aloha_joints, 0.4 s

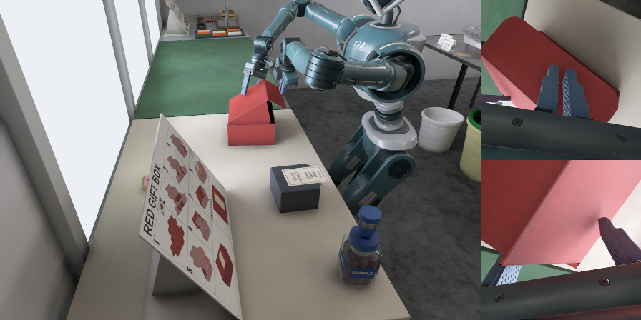R joints 116 37 -125 106 -76 40 92, 498 -95 127, 25 38 -89, 48 75 45, 87. L joints 107 39 -98 123 -78 57 103, 367 18 192, 8 -47 -88, -33 82 -47, 8. Torso joints 408. Base. Camera 437 1251 678, 7 -83 -55, -100 -7 -2
[1.876, 0.684, -1.715, 2.146, -1.360, 0.992, 1.794, 0.07, 2.022, 0.644, -2.189, 1.843, -1.320, 0.703, 1.614, 0.79, 0.408, 0.000, 0.000, 0.000]

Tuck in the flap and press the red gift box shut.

[1.831, 0.534, -1.758, 2.072, -1.479, 0.936, 1.913, 0.00, 2.012, 0.643, -2.196, 1.841, -1.331, 0.691, 1.616, 0.79, 0.408, 0.000, 0.000, 0.000]
